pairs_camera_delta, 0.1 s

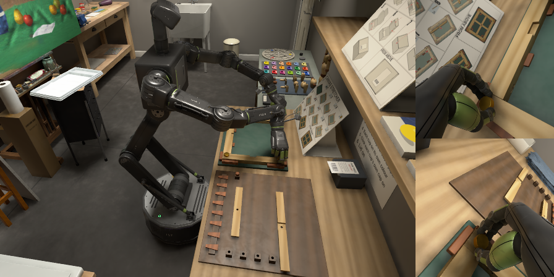R 349 92 1292, 3 80 60, 6 60 -80, 18, tips 13 31 124, 24 65 125, 5 63 125, -10 42 56, -22 42 51. L 400 -127 1570, 3 79 62, -71 -42 56, 18, tips 15 -33 123, 24 -64 125, 6 -68 125, -10 -42 56, -22 -42 51. Base. Camera 926, -3 -79 -61

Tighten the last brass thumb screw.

R: position x=+2 y=+0 z=+0 rotation rx=+0.4 ry=-1.3 rz=-0.8 grip=-15 thumb thumb_x=+2 thumb_y=+9 thumb_z=-3 index index_x=-1 index_y=-4 index_z=-2 middle middle_x=+1 middle_y=-4 middle_z=-2 ring ring_x=-1 ring_y=+0 ring_z=+0 little little_x=+0 little_y=+0 little_z=+0 | L: position x=+0 y=+0 z=-1 rotation rx=-0.1 ry=-1.0 rz=-0.7 grip=-15 thumb thumb_x=+1 thumb_y=-8 thumb_z=-2 index index_x=-1 index_y=+4 index_z=-1 middle middle_x=+0 middle_y=+4 middle_z=-1 ring ring_x=+0 ring_y=+0 ring_z=+0 little little_x=+1 little_y=+0 little_z=+1 | base forward=+0 left=+0 turn_left=+0.0
